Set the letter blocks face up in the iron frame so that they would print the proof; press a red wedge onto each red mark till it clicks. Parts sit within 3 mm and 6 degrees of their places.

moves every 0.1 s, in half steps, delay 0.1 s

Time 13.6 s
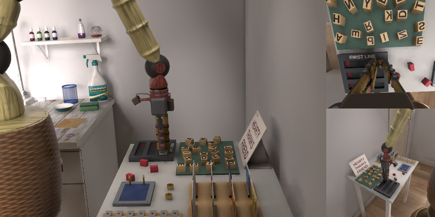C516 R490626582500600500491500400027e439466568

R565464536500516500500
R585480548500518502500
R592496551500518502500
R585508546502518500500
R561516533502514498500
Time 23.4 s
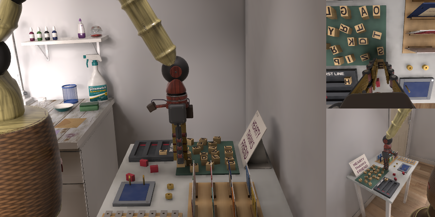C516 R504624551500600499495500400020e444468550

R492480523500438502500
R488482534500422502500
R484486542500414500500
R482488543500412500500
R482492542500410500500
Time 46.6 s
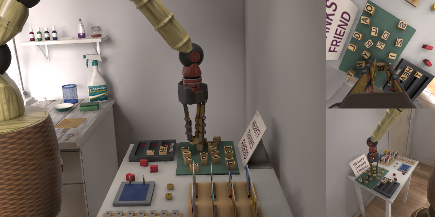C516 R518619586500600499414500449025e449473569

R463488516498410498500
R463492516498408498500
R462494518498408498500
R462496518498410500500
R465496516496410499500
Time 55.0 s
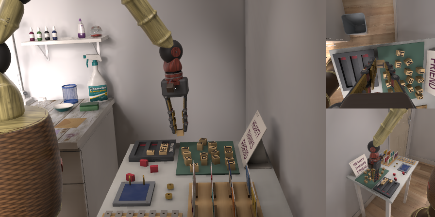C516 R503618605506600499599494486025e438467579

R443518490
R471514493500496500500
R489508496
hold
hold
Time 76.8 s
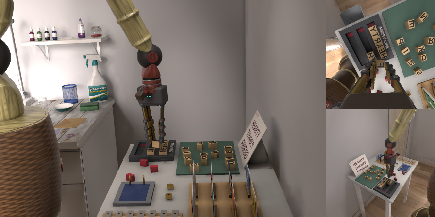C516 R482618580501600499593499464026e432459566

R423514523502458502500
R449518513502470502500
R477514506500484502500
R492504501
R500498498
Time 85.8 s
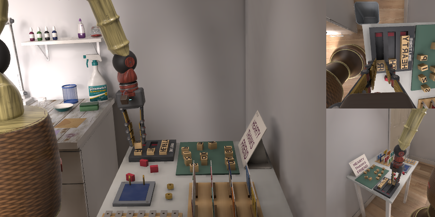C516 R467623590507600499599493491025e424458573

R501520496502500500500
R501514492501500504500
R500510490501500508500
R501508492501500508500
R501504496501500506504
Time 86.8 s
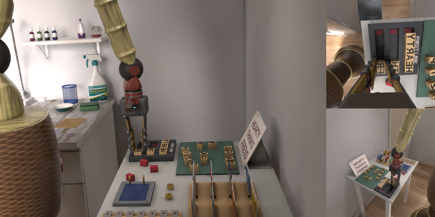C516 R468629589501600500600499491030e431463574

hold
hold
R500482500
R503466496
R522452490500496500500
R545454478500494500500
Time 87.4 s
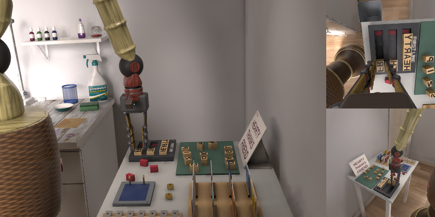C516 R469625589501600500600499491030e429461573

R579464467500492500500
R599480459500492502500
R611490457500490502500
R611494457500490500500
R609496457498488498500
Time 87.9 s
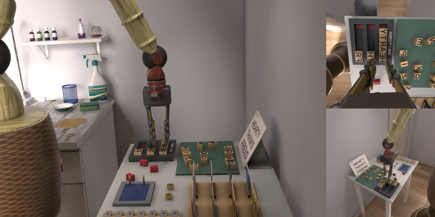C516 R491619580499600500600501499030e435461566

R608496454498490498500
R608496454498490498500
R610496455500490498500
R609498457500490498500
R609498459500490498500
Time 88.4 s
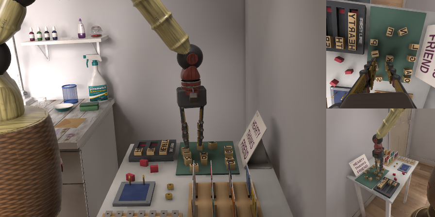C516 R519619569499600500600501508030e448470560

R605502458498490498500
R596508462498490498500
R572516470498492498500
R546520482
R520514491500498498500
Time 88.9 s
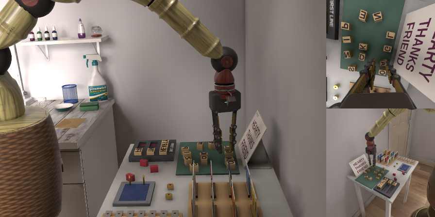C516 R542622560498600500599502516030e460485555

hold
hold
hold
hold
hold
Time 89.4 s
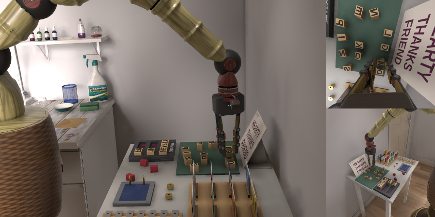C516 R544623559499600500599501516030e462488554

hold
R497496504
hold
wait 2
R498506500
R498516500
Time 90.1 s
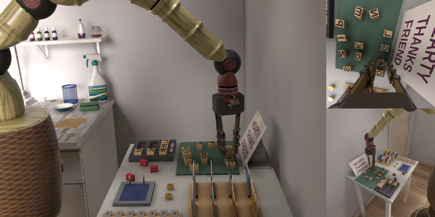C516 R544623560499600500599501516030e462488554

R496522499
R498518500
R496514499
R498510500
hold
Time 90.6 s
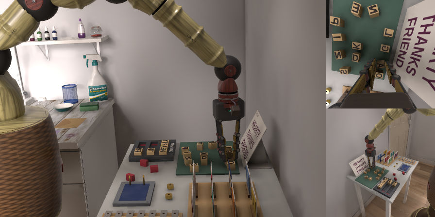C516 R544628560499600500599501516030e464491554

hold
hold
R498496502498500498494
hold
R496496501500500500500
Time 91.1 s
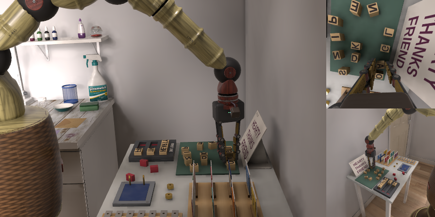C516 R544629560500600499599500516030e464491554

R496496499
hold
hold
R498492500
R498482500
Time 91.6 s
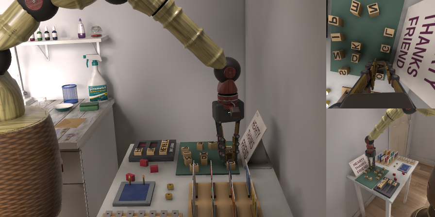C516 R544629560500600500599501516026e464491554

R498468500
R498458500
R487456506
R469456517500504500500
R441466532500508500500
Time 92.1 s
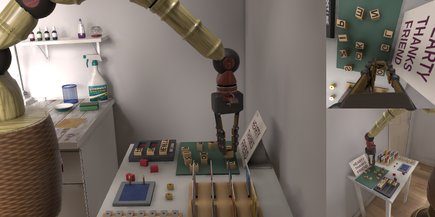C516 R543621560500600500599500516026e461486554

R421476543500510498500
R406488550500510498500
R401494551500510498500
R401496551500510498500
R401498551500510498500
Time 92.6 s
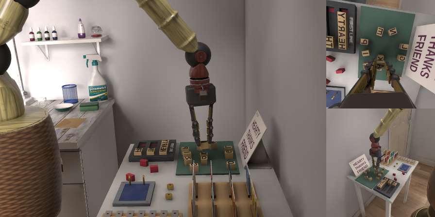C516 R522618571502600500600498508026e450473560

R403496552500510498500
R403496552500510498500
R404498550500510498500
R402500549500510498500
R404502548500510498500
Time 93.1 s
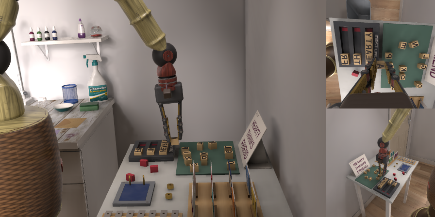C516 R498618585506600499600494499026e437463568

R409504545502510498500
R426510538502508498500
R449518525502506500500
R471518513
hold
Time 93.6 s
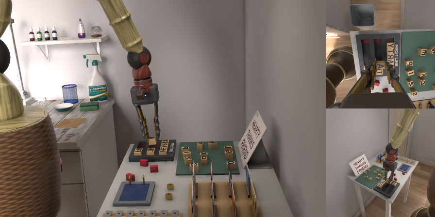C516 R479621594508600499599492492026e428460575

hold
hold
hold
hold
hold
R501496496
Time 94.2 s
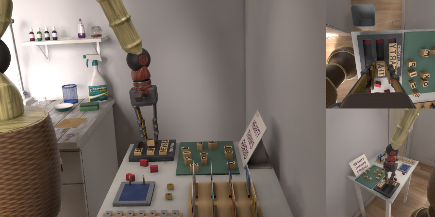C516 R479622595507600499599493492026e428460575

hold
hold
hold
R498510498
R498520498
R498526498
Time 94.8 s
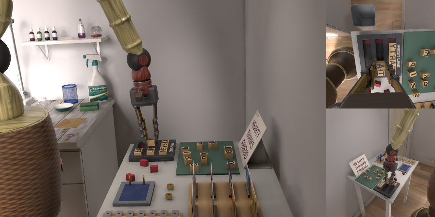C516 R479622594507600499599493492026e429461575

R500522498
R499516494499500504500
R501510492501500506500
R501506492503500509500
R501502496503500509504
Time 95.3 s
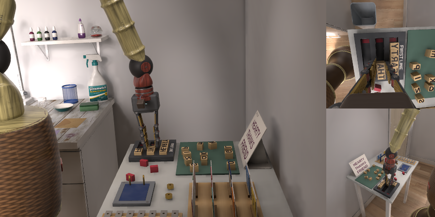C516 R479628594505600499600495492026e433465576

hold
R499498496
hold
hold
hold
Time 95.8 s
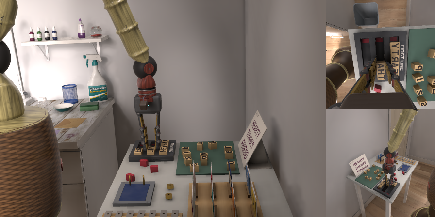C516 R479629593500600500600500492030e435466576

hold
hold
R500482498
R501466496500504500500
R513454486500522500500
R526456470500542502500
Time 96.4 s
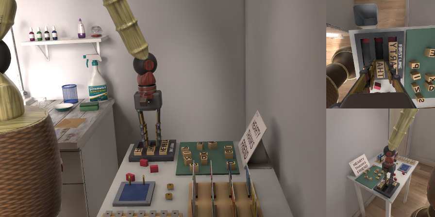C516 R480625593501600500599499489030e433464575

R552466446500566500500
R572478428500582500500
R582490415502590500500
R584496416502592500500
R582502417500590500500
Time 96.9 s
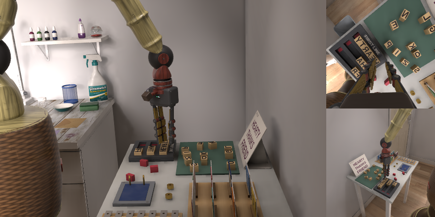C516 R496619578500600500573500432030e437463566

R574508426498584500500
R555516443498566500500
R535520464498548500500
R513514482500526500500
R503504496
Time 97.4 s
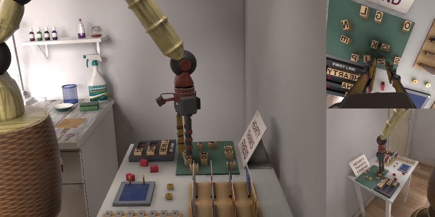C516 R511623563499600500523500403030e446470557

hold
R498496502498498498500
hold
R498498500
hold
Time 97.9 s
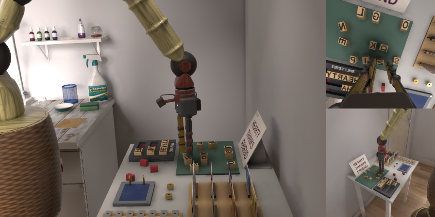C516 R511623563500600500522500402030e447471557

hold
hold
hold
R496496501
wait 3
R500506498
R500516498
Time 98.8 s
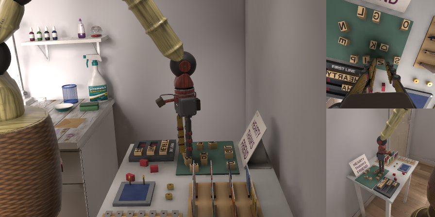C516 R510623564500600500522500402030e447471557

R498522500
R498520500
R498514500
R498508500500500500494
R498502500
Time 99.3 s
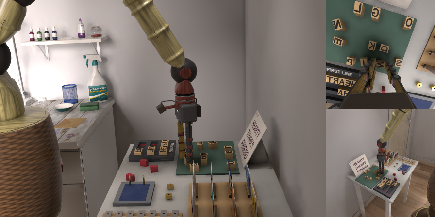C516 R511629563499600500522500402030e449474557

hold
hold
R498494500
R498486500
R498476500
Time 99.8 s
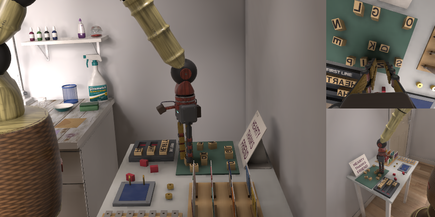C516 R510629563499600500522500402026e450475557

R498464500
R496458501500498500500
R488458512500484500500
R475464528500466500500
R455474549498446498500
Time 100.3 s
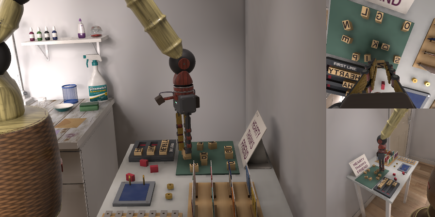C516 R509620565500600500528500404025e446469557

R439482566499434496500
R429490577499426496500
R431492577499426496500
R429498577496426497500
R432500575496426497500
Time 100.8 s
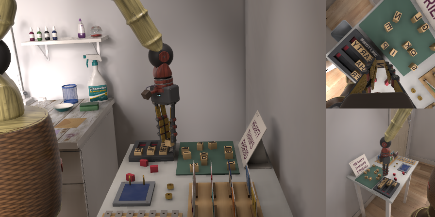C516 R494618582504600499577496436025e436462566

R434504571497428495500
R440508562499434496500
R455514547498450498500
R471518527498464500500
R488512512500482502500
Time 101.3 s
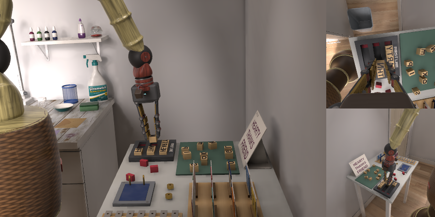C516 R480620598508600498599492486025e428460576

hold
R498496498502500500500
hold
hold
R500510498
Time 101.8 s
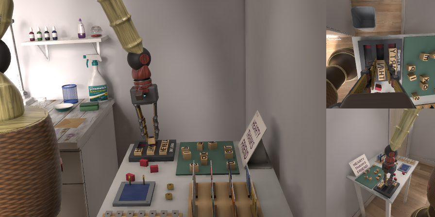C516 R479622599507600499599493491025e428461578

R500522498
R499526496
R500520498500500500500
R501514494501500504500
R499510492501500508500
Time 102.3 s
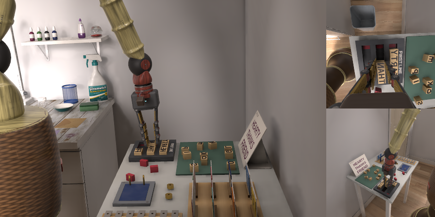C516 R480627599507600499599493491026e431464579

R499506492501500508500
R501504496501500506504
R498500498501500504500
hold
hold
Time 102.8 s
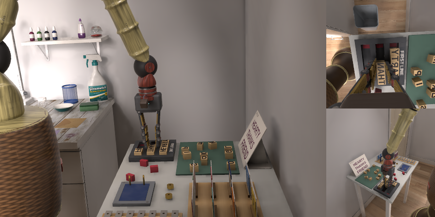C516 R480629598501600500600499491026e434467578

hold
hold
R500496498
hold
hold
hold
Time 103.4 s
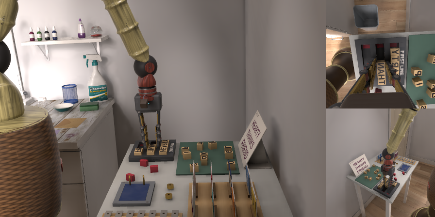C516 R480629598501600500600499491030e435467578

hold
hold
R499498496
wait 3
R498480498
R503464496
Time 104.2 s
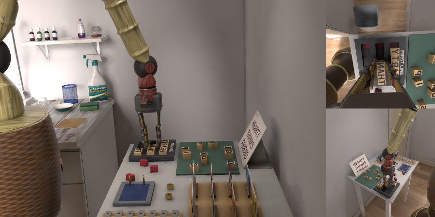C516 R480629598501600499600499491030e435467578

R519452487
R537456474
R564466461
R584478450500498502500
R593490444
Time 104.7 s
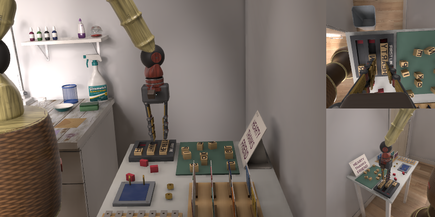C516 R489620592501600500600499491030e433462573

R595494444
R591496443
R591498445
R587504447500498498500
R580510451
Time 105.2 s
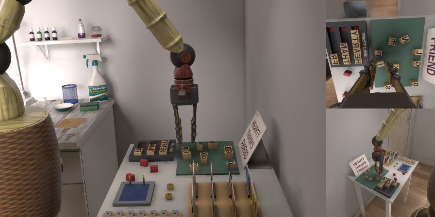C516 R513619579499600500600501492030e445469565

R560516462
R536518478
R514514490
hold
hold
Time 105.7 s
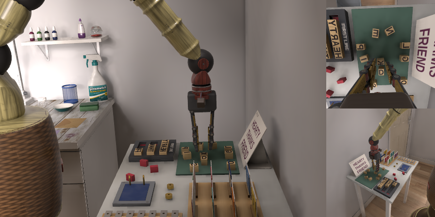C516 R524624572499600500600501493030e453477561

R498496500498500500500
R498496500
hold
hold
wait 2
R498496502
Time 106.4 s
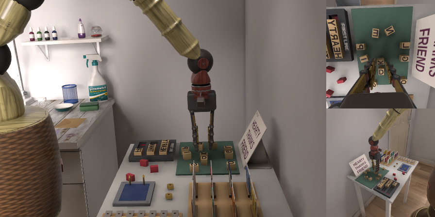C516 R524623572500600499600500493030e453477561

hold
hold
hold
R498508500
R498516500
R496522499
